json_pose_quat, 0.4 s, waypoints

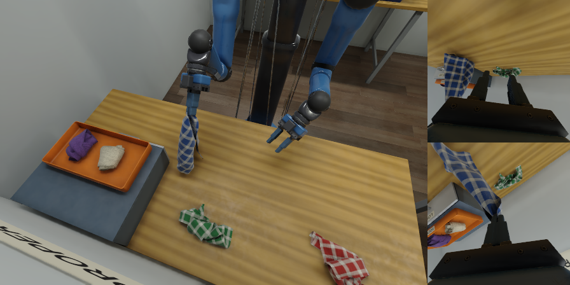R 496 -201 336, 71 7 -70, 23 91 33, 2. L 424 104 168, 58 -45 -67, 61 79 0, 41. Base. Camera 909 60 885, -49 -22 -84, -35 94 -4
{"right": {"position": [0.496, -0.201, 0.336], "rotation": [0.372, 0.175, 0.904, 0.112], "gripper": 0.002}, "left": {"position": [0.424, 0.104, 0.168], "rotation": [0.382, 0.294, 0.866, -0.132], "gripper": 0.041}, "base": [0.000, 0.000, 0.000]}

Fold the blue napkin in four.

{"right": {"position": [0.514, -0.133, 0.375], "rotation": [0.373, 0.222, 0.881, 0.189], "gripper": 0.003}, "left": {"position": [0.421, 0.101, 0.168], "rotation": [0.383, 0.296, 0.865, -0.133]}}
